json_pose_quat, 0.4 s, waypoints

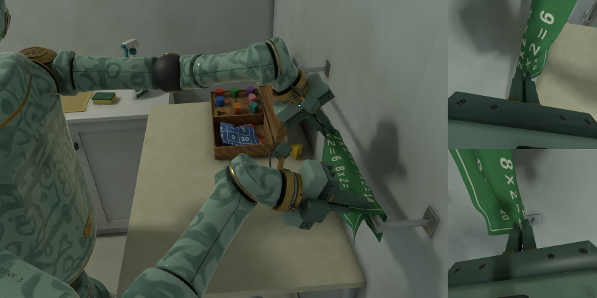R 687 -166 340, 94 1 -34, 34 1 94, 4. L 691 44 351, 63 0 -78, -78 0 -63, 3. Base. Camera 447 -601 805, 3 80 -60, 100 -6 -4
{"right": {"position": [0.687, -0.166, 0.340], "rotation": [0.405, 0.574, 0.582, 0.410], "gripper": 0.004}, "left": {"position": [0.691, 0.044, 0.351], "rotation": [0.234, -0.666, 0.668, -0.236], "gripper": 0.003}, "base": [0.000, 0.000, 0.000]}

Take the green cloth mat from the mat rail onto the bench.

{"right": {"position": [0.686, -0.167, 0.344], "rotation": [0.387, 0.586, 0.591, 0.396], "gripper": 0.000}, "left": {"position": [0.689, 0.045, 0.356], "rotation": [0.235, -0.666, 0.667, -0.240], "gripper": 0.000}}
